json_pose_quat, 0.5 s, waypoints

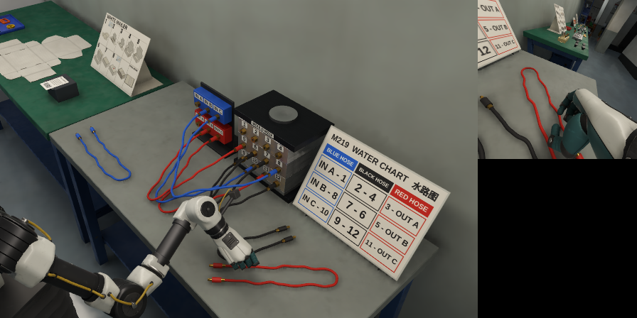R 468 -529 916, 31 -12 -94, -36 -93 0, 10, tips 17 29 106, 18 65 108, 6 44 75, -10 40 67, -22 39 59. Base. Camera -307 -911 2010, 68 36 -64, 48 -88 1
{"arm": {"position": [0.468, -0.529, 0.916], "rotation": [0.031, 0.969, -0.179, 0.168], "gripper": 0.010, "thumb": [0.017, 0.029, 0.106], "index": [0.018, 0.065, 0.108], "middle": [0.006, 0.044, 0.075], "ring": [-0.010, 0.040, 0.067], "little": [-0.022, 0.039, 0.059]}, "base": [0.000, 0.000, 0.000]}

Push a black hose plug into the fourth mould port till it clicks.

{"arm": {"position": [0.451, -0.611, 0.904], "rotation": [0.078, 0.897, -0.398, 0.175], "thumb": [0.018, 0.029, 0.107], "index": [0.017, 0.065, 0.108], "little": [-0.021, 0.039, 0.059]}}
